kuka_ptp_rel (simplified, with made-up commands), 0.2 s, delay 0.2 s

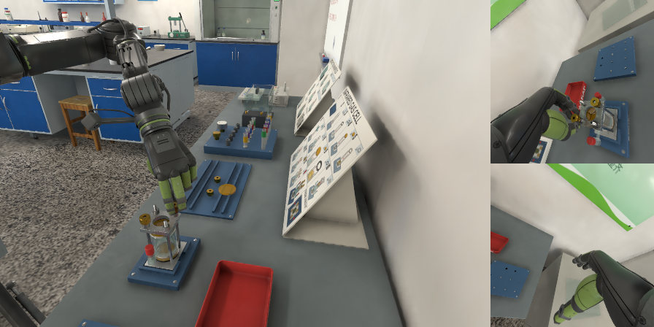R joints 117 37 -77 95 82 -97 57, 502 -147 424, 0 0 -100, 100 0 0, 96, tips 15 -12 123, 21 106 124, 4 106 125, -13 107 122, -28 104 102. L joints 113 74 -124 117 75 -36 13, 472 284 136, 12 4 -99, -82 57 -8, 10, tips 15 -35 125, 24 -60 126, 6 -60 125, -10 -42 56, -22 -42 51. Torso joints 455. Base. Camera 787 -55 467, -38 79 -48, 90 44 1

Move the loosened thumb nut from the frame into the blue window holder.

R: PTP_REL {A1 -0.01, A2 -0.01, A3 -0.01, A4 -0.06, A5 -0.01, A6 0.02, A7 -0.05}
L: PTP_REL {A1 -2.50, A2 -5.06, A3 2.74, A4 2.69, A5 -8.94, A6 -15.23, A7 23.89}
L: GRIP(0.0)
L: SET_thumb({thumb_x 0.0, thumb_y -1.0, thumb_z -0.5})
L: SET_middle({middle_x 0.4, middle_y 1.2, middle_z -0.7})
